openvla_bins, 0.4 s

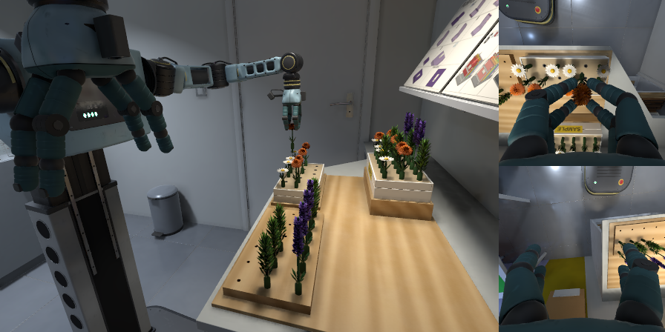R -148 -10 270, 6 95 32, 42 -31 85, 112, tips 19 -66 131, 19 66 131, -19 66 131, -19 -66 131. L 161 -150 969, 6 95 31, 33 -31 89, 12, tips 19 14 130, 19 -14 130, -19 -15 130, -19 14 131. Base. Camera 413, -6 -95 -32

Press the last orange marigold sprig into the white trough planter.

128 128 128 128 128 128 255 128 128 128 128 128 128 128 128 128 128 128 128 131 147 138 128 128 128 0 128 128 128 128 128 128 128 128 128 128 128 128 128 128 128
